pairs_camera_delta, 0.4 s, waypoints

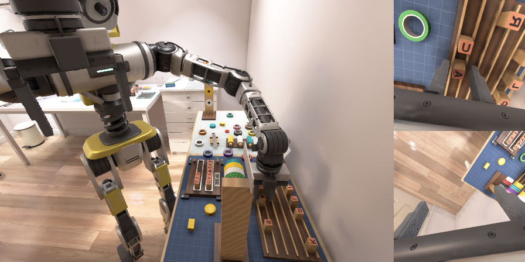R -174 -27 294, 5 86 51, 78 -36 52, 110. L 209 208 573, 6 86 51, 99 1 -12, 33. Base. Camera 526, -5 -86 -51

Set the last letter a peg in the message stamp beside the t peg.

R: position x=+0 y=+0 z=+0 | L: position x=+0 y=+4 z=+2 rotation rx=-0.1 ry=+0.0 rz=-0.1 grip=-33 | base forward=+0 left=+0 turn_left=+0.0
